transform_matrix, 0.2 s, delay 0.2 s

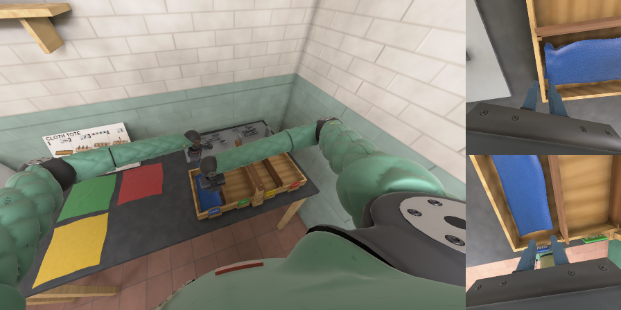R 532 -75 152, 0 0 -100, -2 -100 0, 29. L 767 -38 114, 0 0 -100, -93 36 0, 20. Base. Head -20 48. Camera 141 -29 863, 62 -23 -75, -34 -94 0
right matrix: 1.000 -0.023 0.002 0.532 -0.023 -1.000 -0.002 -0.075 0.002 0.002 -1.000 0.152; gripper: 0.029
left matrix: -0.365 -0.931 -0.001 0.767 -0.931 0.365 -0.002 -0.038 0.002 0.000 -1.000 0.114; gripper: 0.020
base: 0.000 0.000 0.000
head: -0.350 0.837

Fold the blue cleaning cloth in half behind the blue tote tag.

left matrix: -0.105 -0.994 -0.003 0.774 -0.994 0.105 -0.001 -0.032 0.001 0.003 -1.000 0.089
